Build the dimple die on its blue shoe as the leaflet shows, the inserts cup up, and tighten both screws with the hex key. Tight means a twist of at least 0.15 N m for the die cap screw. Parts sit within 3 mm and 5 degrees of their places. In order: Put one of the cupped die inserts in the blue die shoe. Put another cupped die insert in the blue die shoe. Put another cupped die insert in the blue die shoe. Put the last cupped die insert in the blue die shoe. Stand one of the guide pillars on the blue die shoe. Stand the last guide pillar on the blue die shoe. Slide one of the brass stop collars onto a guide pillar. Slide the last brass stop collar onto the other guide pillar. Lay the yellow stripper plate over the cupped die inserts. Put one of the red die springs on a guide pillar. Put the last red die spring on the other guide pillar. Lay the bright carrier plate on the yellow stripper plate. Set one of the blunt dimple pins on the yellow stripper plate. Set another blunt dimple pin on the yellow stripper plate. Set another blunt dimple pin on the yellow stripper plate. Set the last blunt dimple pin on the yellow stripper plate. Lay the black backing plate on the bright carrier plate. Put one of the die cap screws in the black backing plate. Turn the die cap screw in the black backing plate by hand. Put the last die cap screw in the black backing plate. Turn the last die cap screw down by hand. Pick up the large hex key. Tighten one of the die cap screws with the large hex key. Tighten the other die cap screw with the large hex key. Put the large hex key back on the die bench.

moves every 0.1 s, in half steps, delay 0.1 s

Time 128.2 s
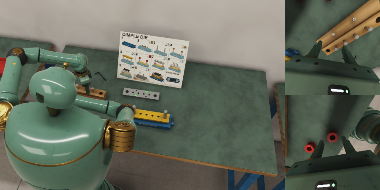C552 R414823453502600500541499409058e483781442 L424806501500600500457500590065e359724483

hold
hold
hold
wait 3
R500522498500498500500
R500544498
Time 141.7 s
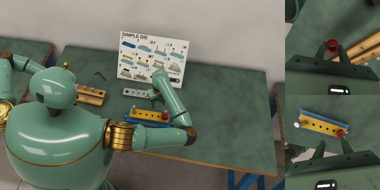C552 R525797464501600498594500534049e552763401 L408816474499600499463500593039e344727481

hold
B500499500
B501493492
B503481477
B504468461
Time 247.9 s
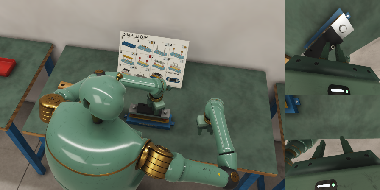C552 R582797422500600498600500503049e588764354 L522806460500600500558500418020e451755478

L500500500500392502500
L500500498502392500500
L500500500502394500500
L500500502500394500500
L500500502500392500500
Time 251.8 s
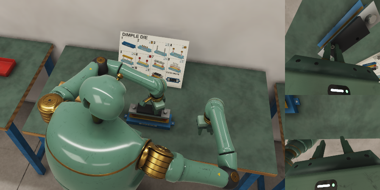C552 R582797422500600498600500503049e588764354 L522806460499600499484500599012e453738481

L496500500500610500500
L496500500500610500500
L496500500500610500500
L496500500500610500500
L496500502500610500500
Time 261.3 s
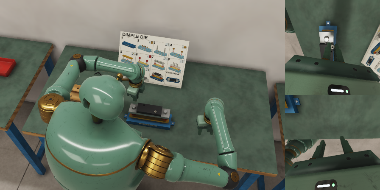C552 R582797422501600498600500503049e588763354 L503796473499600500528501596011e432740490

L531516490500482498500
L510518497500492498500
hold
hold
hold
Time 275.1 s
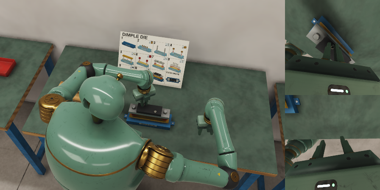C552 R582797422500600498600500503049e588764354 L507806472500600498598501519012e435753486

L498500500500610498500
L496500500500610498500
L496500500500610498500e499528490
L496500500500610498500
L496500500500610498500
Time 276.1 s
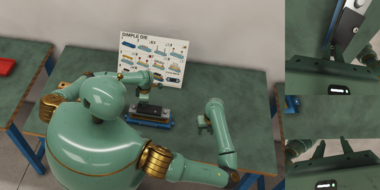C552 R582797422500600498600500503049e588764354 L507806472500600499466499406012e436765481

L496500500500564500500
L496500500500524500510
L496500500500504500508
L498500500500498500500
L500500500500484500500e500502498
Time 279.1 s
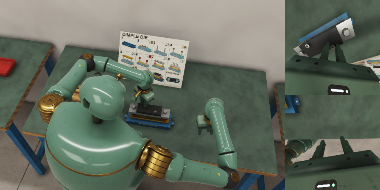C552 R582797422500600498600500503049e588764354 L507806472499600499423500564020e437737489

L500498500500394500500
L498498500500402500500e502482500
L498498500500436500500
hold
L500500498
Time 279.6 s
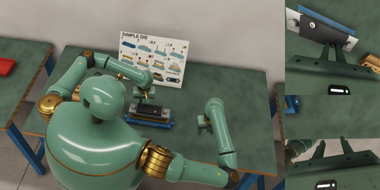C552 R582797422500600498600500503049e588764354 L507806472500600499400500501020e438733489

hold
L500500498500500500489
hold
hold
hold
L500498500500500500497
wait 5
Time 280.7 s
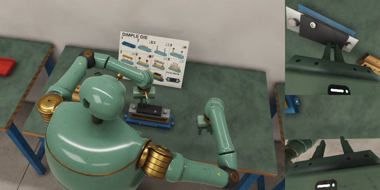C552 R582797422500600498600500503049e588764354 L507806472500600499400500501012e438733489

hold
L500498500500546500500
L500498500500590500500
L500498500500608498500
L500498500500610498500
L500498500500610498500
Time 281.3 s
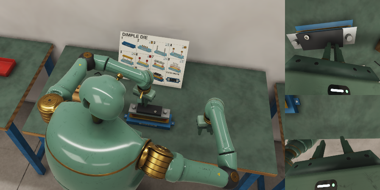C552 R582797422500600498600500503049e588764354 L507806472500600499433501574012e437738489

L500498500500610498500
L500498500500610498500
L500498500500610500500
L500498500500610500500e496530496
L500498500500610498500
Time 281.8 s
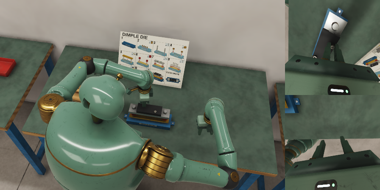C552 R582797422500600498600500503049e588764354 L507806472499600498517502599012e436745488

L500498500500610498500
L500498500500608498500
L498498500500608498500
L498498500500610498500
L498498500500610498500
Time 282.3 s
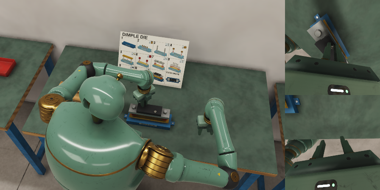C552 R582797422500600498600500503049e588764354 L507806472500600498596501529012e436751487

L498498500500610498500e499530492
L498498500500610498500
L498500500500610498500
L498500500500610498500
L498500500500610498500
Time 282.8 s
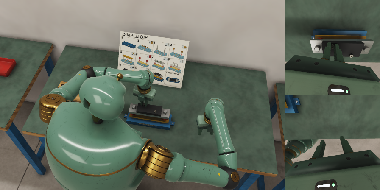C552 R582797422500600498600500503049e588764354 L507806472500600498582499443012e436758485

L498500500500610500500
L498500500500610500500e504528486
L498500500500610498500
L498500500500610498500
L498500500500610498500
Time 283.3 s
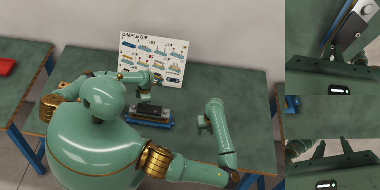C552 R582797422500600498600500503049e588764354 L507806472500600499495499400012e436765481

L498500500500602500500
L498500500500564500500e501518488
L498500500500524500510
L498500500500504500508
hold
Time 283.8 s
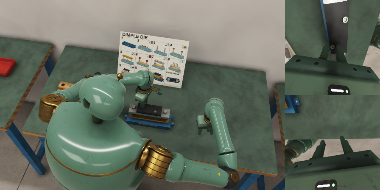C552 R582797422500600498600500503049e588764354 L507806472500600499449499414020e437768479

hold
L500498498500498500500
L498498500500484500500
L498500500500466500500
L500500500500436500500
L500500498500408500500
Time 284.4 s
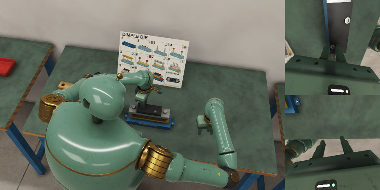C552 R582797422500600498600500503049e588764354 L507806472500600499464499407020e436766480

L500500500500394500500
L500498500500394502500e497480510
L498498498500394502500
L498500498500392500500
L500498500500392500500
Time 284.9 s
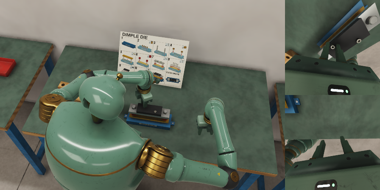C552 R582797422500600498600500503049e588764354 L507806472500600499556499417020e435760484

L500498500500394502500
L500498500500394502500
L500498498500392500500e499482508
L500498498500392500500
L500498500500394502500
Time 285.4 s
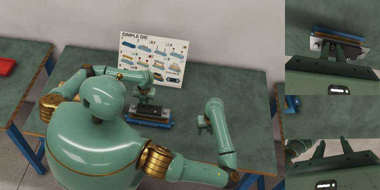C552 R582797422500600498600500503049e588764354 L507806472500600499600500500020e435754486

L498500500500394502500
L498500498500394502500
L500498500500392500500
L500498500500392500500e502480504
L500498500500392500500
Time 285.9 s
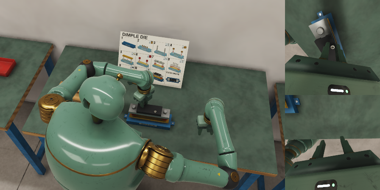C552 R582797422500600498600500503049e588764354 L507806472500600499555501583020e436747488

L498498500500394502500
L500498500500394502500
L500498498500394500500
L500498498498392500500
L498498498498392500500
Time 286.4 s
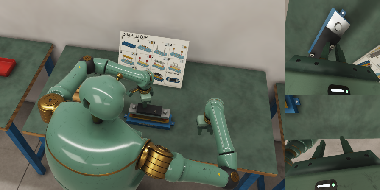C552 R582797422500600498600500503049e588764354 L507806472500600499462501593020e437740489

L500498500500394500500e504480500
L500500500500394502500
L500500500500394502500
L500498498500400500500
L500498498500436500500
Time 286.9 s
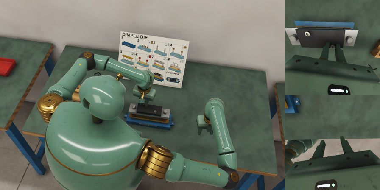C552 R582797422500600498600500503049e588764354 L507806472499600499402500521020e438734489

hold
hold
hold
L498498500500500500489
hold
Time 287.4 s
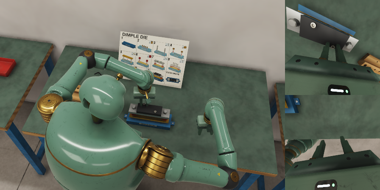C552 R582797422500600498600500503049e588764354 L507806472499600499400499502012e438733489

hold
hold
L500498500500500498497
hold
hold
L500498500500544500500
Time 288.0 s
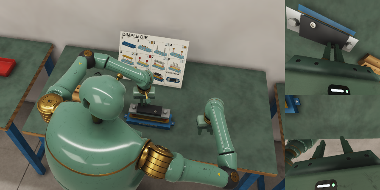C552 R582797422500600498600500503049e588764354 L507806472500600499400500501012e438733489

L500498500500590500500
L500498500500610500500
L500500500500610498500
L500500500500610498500
L500500500500610498500
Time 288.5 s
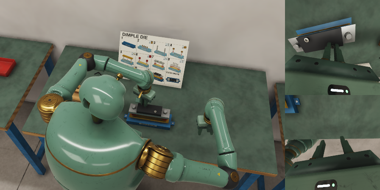C552 R582797422500600498600500503049e588764354 L507806472500600499433501574012e437739489

L500500500500610498500e494532497
L500500500500610498500
L498500500500608498500
L498500500500610498500
L498500500500610498500
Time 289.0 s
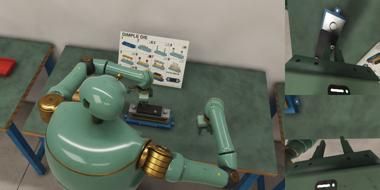C552 R582797422500600498600500503049e588764354 L507806472500600498526502596012e436746488

L498500500502610500500
L498500500502610500500e501530492
L498500500500610498500
L498500500500610498500
L498500500500610498500
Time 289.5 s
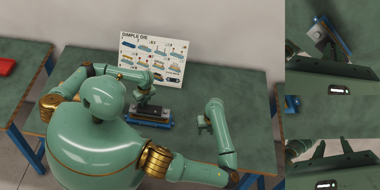C552 R582797422500600498600500503049e588764354 L507806472500600499596500529012e435753486

L498500500500610500500
L498500500500610500500
L498500500500610498500
L498500500500610498500e499530488
L498500500500608498500
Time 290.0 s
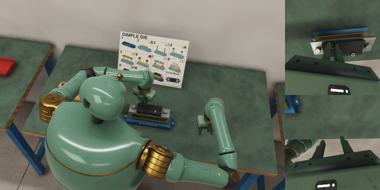C552 R582797422500600498600500503049e588764354 L507806472500600499575499434012e436759484

L498500500500608500500
L496500500500610500500
L496500500500610498500e502528486
L496500500500610498500
L496500500500604500500
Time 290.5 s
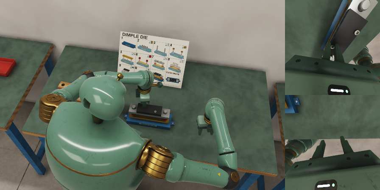C552 R582797422500600498600500503049e588764354 L507806472500600499476499403012e436766480

L498500500500566500500
L498500500500524500510
hold
hold
hold
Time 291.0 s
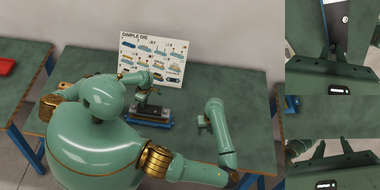C552 R582797422500600498600500503049e588764354 L507806472500600499449499414022e436768479

hold
hold
L498470500500498500500
L493444505500492500504
L477458526500474500500
L459490544500452500500e458488519
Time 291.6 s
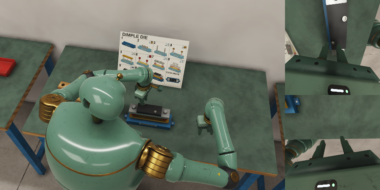C552 R582797422500600498600500503049e588764354 L504799476500600499461499408026e435761483

L449512557500440500500
L447522558500436500500
L447526558500436500500
L447526558500436500500
L447526558500436500500
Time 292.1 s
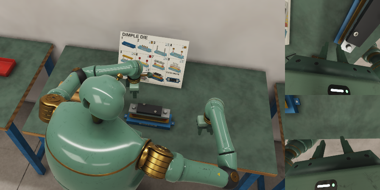C552 R582797422500600498600500503049e588764354 L492804490501600499512499401026e420762486

L447526558500436500500
L447526558500436500500
L447526558500436500500
L447526558500436500500e464508496
L449526559502436500500
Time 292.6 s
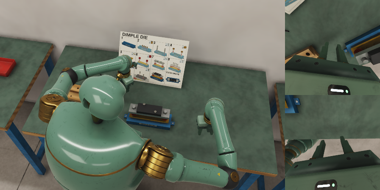C552 R582797422500600498600500503049e588764354 L478811506501600499566498425026e408763486

L447526558502436502500
L447526560500436502500
L447526560500436500500
L447526558502436500500
L447524556502436500500
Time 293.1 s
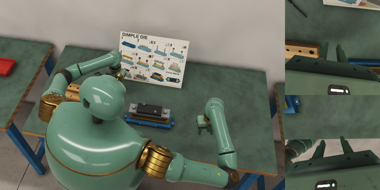C552 R582797422500600498600500503049e588764354 L465819522500600499597500475026e402763486

L449524557502436500500
L449526559502436500500
L447526558500436500500
L447526558500438500500
L451522555502440500500
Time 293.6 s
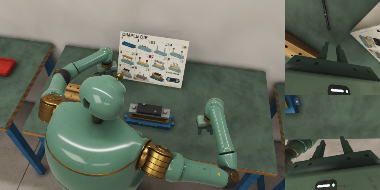C552 R582797422501600498600500503049e588764354 L451826537500600499594500533026e401763486

L463518544502452500500
L472512531502466500500
L486506517502482500500
L495502506
hold
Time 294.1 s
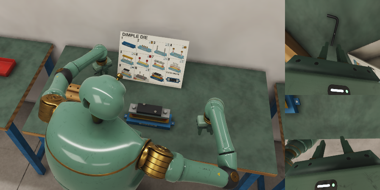C552 R582797422500600498600500503049e588764354 L445829545500600500582500557026e403763486

hold
L500498498500500500500
hold
L500498500
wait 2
L500518498
L500538498
L498538498
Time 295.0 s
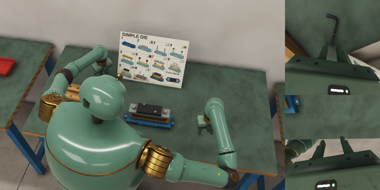C552 R582797422501600498600500503049e588764354 L445833544500600500582500557026e405764486

L498526500
L500512500
hold
hold
hold
L500498500500500500474
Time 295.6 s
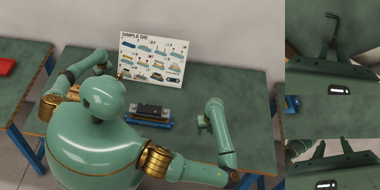C552 R582797422501600498600500503049e588764354 L445836544500600500582500557026e406765485

hold
hold
hold
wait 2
R478496501497520494477 L503466494502502500500
R455494503495542489500 L512438485502508496500
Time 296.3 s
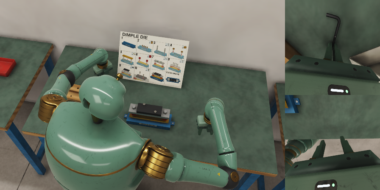C552 R582797422501600498600499502045e589763355 L445836544500600500582500557006e405765485

R439490503494554485500 L536436464505522491500
R433490502492558485500 L563450439506536485500
R433488502492560485500 L579458425506544481500
R433490502492560485500e508446567 L584464419507548479500
R433490504492562485500 L582466417505548478500
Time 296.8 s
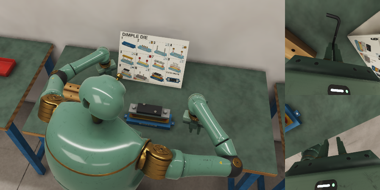C552 R564794423514598487585482450026e592751368 L461821529514599504595485529006e394765483

R433490506489562487500 L584466415503548478500
R432490510489562489500e486442583 L584466415501550478500
R432490512487562490500e480442582 L584466415499550476500
R432492516485562490500 L585464413497548475500
R431494520485560492500 L583466413497548477500
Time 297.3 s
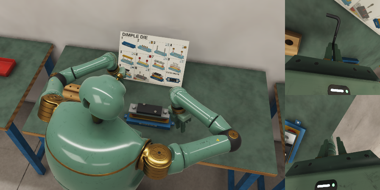C552 R548792426514595471547468418026e588737390 L480813509533594496594467490006e397768482

R433494524484560496500 L578466416494546479500
R435496527484560498500 L571468422492542481500
R438498533484560500500 L556474438494534483500
R441498539484560502500 L539480456495524487500
R445500544483562504500 L521488476497512494500
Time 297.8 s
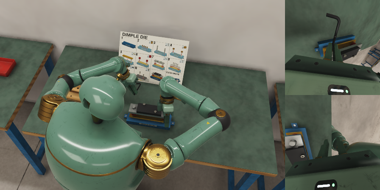C552 R531792434497589454496453412026e579732405 L498805490543587477578451460006e406771482

R450502549483562504500e472522531
R455504555485560506500
R461508560487560511500
R464510564486562513500
R470510569488562513500
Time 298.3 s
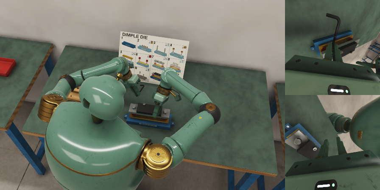C552 R519793448466580451454440434026e572737412 L499804488544586475576450459006e407771482

R474510571490560513500
R477510574492562515500e492550499
R481512574494562515500e495562491
R487512575496562518500e496566485
R493512578500562518500e498554482
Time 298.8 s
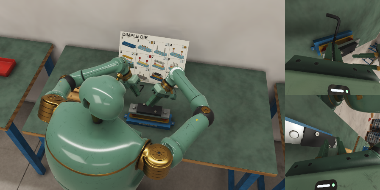C552 R513796467435571472435429472026e569749413 L499804488544586475576450459006e407771482

R497512580500562518500
R499512580502562518500
R501514581502562518500
R505514579502562518500
R505512577502560516500
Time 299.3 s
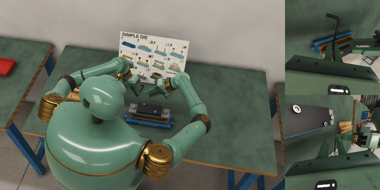C552 R511799488420559512442419509026e568758410 L499804488544586475576450459006e407771482

R507510565502550514500
R507506547503538510500
R505504525503522506500
hold
hold
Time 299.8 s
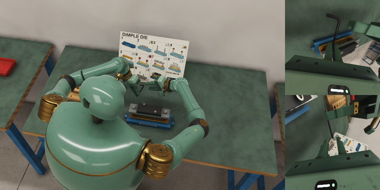C552 R511801501423551539456414526026e567763409 L499804488544586475576450459006e407771482

hold
hold
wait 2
R502500498
hold
hold
